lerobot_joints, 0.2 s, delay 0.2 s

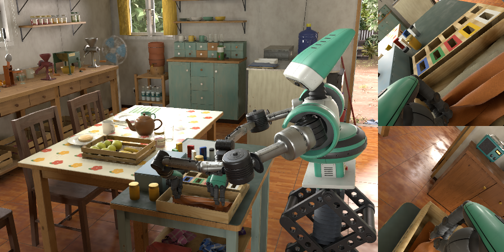R joints 79 -5 -90 79 77 -52 -10, 360 262 854, 1 -1 -100, -5 100 -1, 0, tips 14 44 124, 25 52 126, 5 57 124, -10 43 56, -22 42 51. L joints 74 48 -72 65 113 -75 -80, 555 255 842, -1 -1 -100, -3 100 -1, 0, tips 14 -40 122, 24 -44 123, 5 -52 124, -10 -43 56, -22 -42 51. Torso joints 240. Base. Camera -79 1595 1594, 38 -88 -29, -92 -39 -2
{"right_j1.pos": 79.2, "right_j2.pos": -5.4, "right_j3.pos": -89.9, "right_j4.pos": 79.3, "right_j5.pos": 77.0, "right_j6.pos": -52.1, "right_j7.pos": -9.9, "right_grip.pos": 0, "right_thumb_x.pos": 14.0, "right_thumb_y.pos": 44.4, "right_thumb_z.pos": 123.7, "right_index_x.pos": 24.9, "right_index_y.pos": 52.1, "right_index_z.pos": 126.2, "right_middle_x.pos": 5.4, "right_middle_y.pos": 56.7, "right_middle_z.pos": 124.1, "right_ring_x.pos": -10.0, "right_ring_y.pos": 43.1, "right_ring_z.pos": 55.6, "right_little_x.pos": -21.9, "right_little_y.pos": 41.6, "right_little_z.pos": 50.6, "left_j1.pos": 73.7, "left_j2.pos": 48.4, "left_j3.pos": -72.0, "left_j4.pos": 65.4, "left_j5.pos": 113.3, "left_j6.pos": -75.0, "left_j7.pos": -80.3, "left_grip.pos": 0, "left_thumb_x.pos": 14.5, "left_thumb_y.pos": -40.5, "left_thumb_z.pos": 122.3, "left_index_x.pos": 24.3, "left_index_y.pos": -43.7, "left_index_z.pos": 123.3, "left_middle_x.pos": 5.2, "left_middle_y.pos": -52.0, "left_middle_z.pos": 124.3, "left_ring_x.pos": -10.0, "left_ring_y.pos": -43.1, "left_ring_z.pos": 55.7, "left_little_x.pos": -21.9, "left_little_y.pos": -41.9, "left_little_z.pos": 50.8, "t1.pos": 240.4, "forward.pos": 0.0, "left.pos": 0.0, "turn_left.pos": 0.0}

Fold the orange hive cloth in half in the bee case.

{"right_j1.pos": 80.4, "right_j2.pos": -8.6, "right_j3.pos": -89.7, "right_j4.pos": 75.9, "right_j5.pos": 78.5, "right_j6.pos": -52.4, "right_j7.pos": -10.1, "right_grip.pos": 0, "right_thumb_x.pos": 17.8, "right_thumb_y.pos": 67.4, "right_thumb_z.pos": 112.6, "right_index_x.pos": 19.9, "right_index_y.pos": 37.7, "right_index_z.pos": 119.7, "right_middle_x.pos": 5.5, "right_middle_y.pos": 48.1, "right_middle_z.pos": 120.4, "right_ring_x.pos": -10.4, "right_ring_y.pos": 42.7, "right_ring_z.pos": 55.8, "right_little_x.pos": -21.4, "right_little_y.pos": 41.5, "right_little_z.pos": 50.9, "left_j1.pos": 74.3, "left_j2.pos": 49.4, "left_j3.pos": -71.5, "left_j4.pos": 65.4, "left_j5.pos": 113.7, "left_j6.pos": -76.5, "left_j7.pos": -80.6, "left_grip.pos": 0, "left_thumb_x.pos": 17.4, "left_thumb_y.pos": -55.6, "left_thumb_z.pos": 116.1, "left_index_x.pos": 20.4, "left_index_y.pos": -37.3, "left_index_z.pos": 120.0, "left_middle_x.pos": 5.1, "left_middle_y.pos": -43.1, "left_middle_z.pos": 119.9, "left_ring_x.pos": -10.2, "left_ring_y.pos": -43.4, "left_ring_z.pos": 55.5, "left_little_x.pos": -21.6, "left_little_y.pos": -41.9, "left_little_z.pos": 50.8, "t1.pos": 241.1, "forward.pos": 0.0, "left.pos": -0.1, "turn_left.pos": 0.0}
